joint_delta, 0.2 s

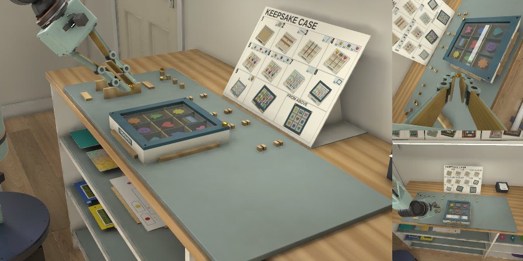R joints 109 29 137 110 34 -101, -10 -665 119, 37 -54 -76, -80 24 -56, 13. Torso joints 48. Base. Camera -1074 -1293 546, 84 33 -43, 37 -93 0

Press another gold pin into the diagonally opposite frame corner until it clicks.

R498482495493437329487
